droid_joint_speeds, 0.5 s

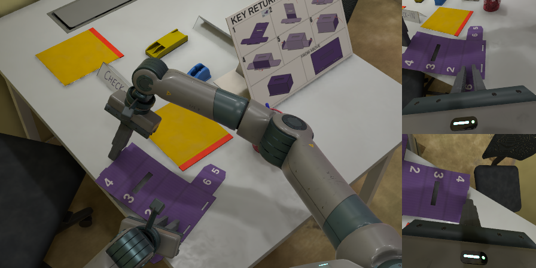R joints 77 15 -65 60 -94 83 -81, 775 -22 51, 5 44 -90, 85 45 27, 0. L joints 49 23 -61 128 -142 82 32, 542 -56 19, 44 -54 -72, -77 -63 0, 18. Torso joints 544. Camera -63 219 1142, 55 -33 -77, -50 -86 1

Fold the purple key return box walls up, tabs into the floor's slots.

[0.06, 0.07, 0.02, 0.15, 0.04, 0.08, 0.18, 1.00, 0.00, 0.00, 0.00, 0.00, 0.00, 0.00, 0.00, 0.86, 0.000]
